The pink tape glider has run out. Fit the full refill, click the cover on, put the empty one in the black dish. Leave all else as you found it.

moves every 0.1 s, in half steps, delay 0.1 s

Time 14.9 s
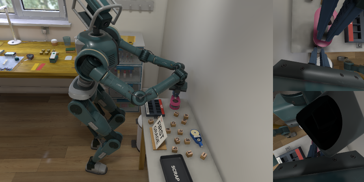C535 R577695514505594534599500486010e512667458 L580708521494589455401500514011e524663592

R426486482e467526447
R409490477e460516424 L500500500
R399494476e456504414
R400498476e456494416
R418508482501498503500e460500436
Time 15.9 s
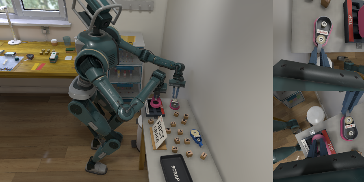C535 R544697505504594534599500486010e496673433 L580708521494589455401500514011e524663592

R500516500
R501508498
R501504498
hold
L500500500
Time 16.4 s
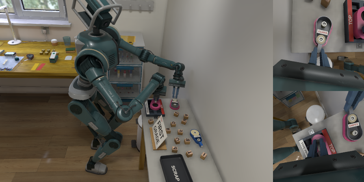C535 R544701505504594534599500486010e495674433 L580708521494589455401500514011e524663592

hold
hold
R500502500
R500500500500500500518
hold
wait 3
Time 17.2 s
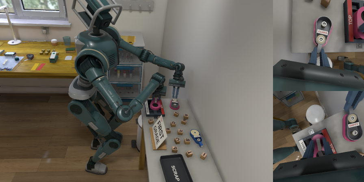C535 R544701505504594534599500486028e495674433 L580708521494589455401500514011e524663592

hold
R500492500
R503484499
R506472500
R513468500500500500529
R534476498
R558488496
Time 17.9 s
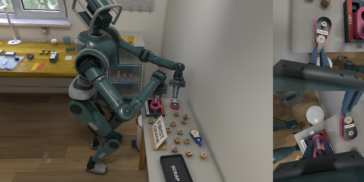C535 R545696505505594534599500486035e497672434 L580708521494589455401500514011e524663592

R578500494
R588510493
R590514494
R586516494501502498500
R569522495
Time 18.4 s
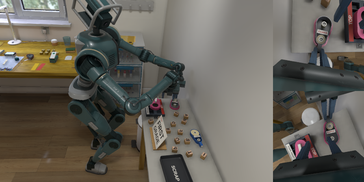C535 R568697504504594534599501486057e508665444 L580708521494589455401500514011e524663592

R548530495
R526534498
R509534499e496514511
R500532500
R498528499
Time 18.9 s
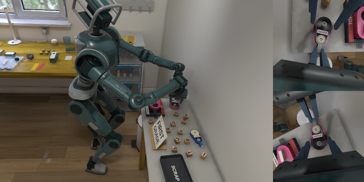C535 R577704504505594534599500486057e510665448 L580708521494589455401500514011e524663592

R500524500
R500522500
R500522500
R500526500
hold
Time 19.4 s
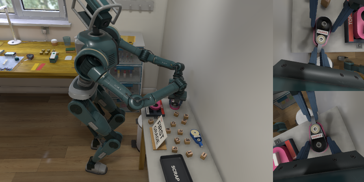C535 R577708504505594535599500486057e509667448 L580708521494589455401500514011e524663591

hold
L501500498497502501500
L501498498495502503500
L500496500493500502500
L500492500493500502500
L500486500493502502500
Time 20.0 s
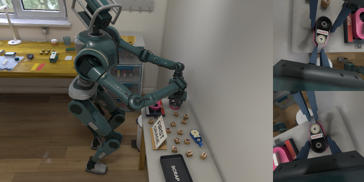C535 R577708504505594535599500486057e509667448 L580708521494588453401501514011e524664592

R499524497 L500482500
R499520497 L500480500499500502500
R499512497 L502478501504500501500
R499498496 L504478508506500500500
R499482491497502501509 L505476516507500498500
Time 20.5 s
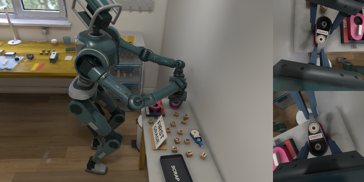C535 R577708504505594535599500486057e509667448 L580703521493588452401500514011e525662593

R497464482 L504476533504500499500
R499456470501502498500 L501476542
R505466451501510498500 L487482553502500501500
R513476433500520500500 L469486555
R521486423500532500500 L449492559500500500500
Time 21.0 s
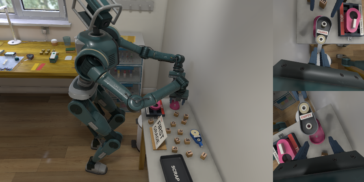C535 R578699493508594533598500478066e508663441 L577696533494589455401500514011e523661604

R526494418500544500500e482500471 L432498562
R525500422500556500500 L426500560500500500500
R523498430500562500500 L430500555e454522569
R520496439501564498500 L447500542
R517500447499564497500 L466500527
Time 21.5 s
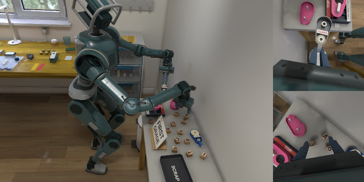C535 R584698475521594527578500438066e505663435 L561696547494589455401501514011e514666622

R516500451498564499500 L484500512
R517498453500564500500
R514498456500566500500
R512500458500566500500
R510498461499566497500e501508509
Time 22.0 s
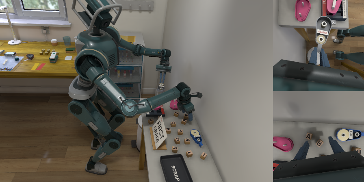C535 R589698462532594510529500404066e502664432 L558696549494589455401500514011e510667626

R510498461499566497500
R508500463500566500500
R508500463500566500500
R505498464500566500500
R506496468501566498500e518474502
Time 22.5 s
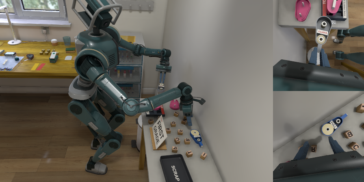C535 R592698450531594487462500407066e505664436 L558696549494589455401500514011e511667626

R504498470499566497500e520464498
R502498467498566499500e519460500
R503498472500564500500e524462510
R503498472501564498500e526468517
R502500473501562498500e525470521
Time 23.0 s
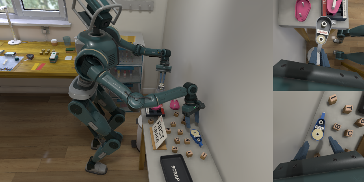C535 R593697443520594472419500441066e510656437 L558696549494589455401500514011e511667626

R502498475500558500500e524468524
R500498481500546500500e520474521
R499498489500530500500e514480515
R499500496500514500500e506488506
hold
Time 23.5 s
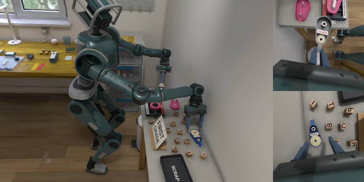C535 R593697438507594467402500479066e515648442 L558696549494589455401500514011e511667626

R500500500
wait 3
R502506501500500500516
R503514499
R504524499500502500500
R507530498500504500500
